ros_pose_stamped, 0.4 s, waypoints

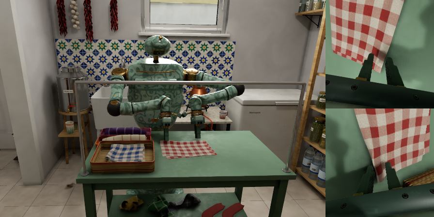R 405 58 32, 39 4 -92, 92 10 39, 25. L 382 247 34, 38 5 -92, -92 -10 -38, 26. Base. Camera 1607 -30 596, -95 5 -30, 5 100 2
right_pose: {position: {x: 0.4053, y: 0.0576, z: 0.0318}, orientation: {x: 0.655, y: 0.729, z: 0.145, w: 0.134}}
right_gripper: {position: 0.0246}
left_pose: {position: {x: 0.3817, y: 0.2468, z: 0.0345}, orientation: {x: -0.731, y: 0.654, z: -0.129, w: 0.148}}
left_gripper: {position: 0.0263}
base: {forward: 0.0000, left: 0.0000, turn_left: 0.000}

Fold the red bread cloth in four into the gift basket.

right_pose: {position: {x: 0.3974, y: 0.0596, z: 0.0596}, orientation: {x: 0.684, y: 0.718, z: 0.092, w: 0.094}}
right_gripper: {position: 0.0276}
left_pose: {position: {x: 0.3854, y: 0.2492, z: 0.0632}, orientation: {x: -0.720, y: 0.682, z: -0.084, w: 0.093}}
left_gripper: {position: 0.0303}
